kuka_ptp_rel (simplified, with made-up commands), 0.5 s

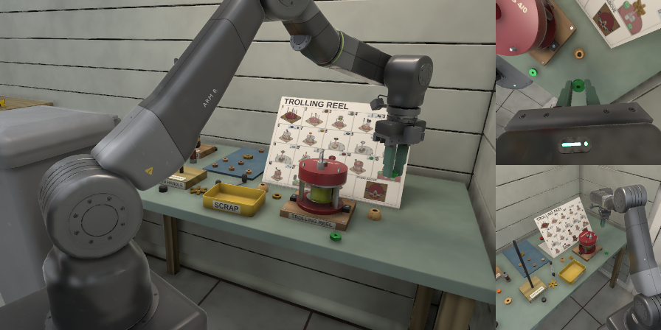R joints 13 52 52 0 76 -80, 676 -205 145, 0 0 -100, 92 -39 0, 23. Torso joints 362. Base. Camera -113 -454 417, 70 63 -33, 67 -74 2

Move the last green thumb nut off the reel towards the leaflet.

PTP_REL {A1 4.33, A2 11.03, A3 -13.92, A4 -0.30, A5 2.92, A6 53.81}
GRIP(0.2)
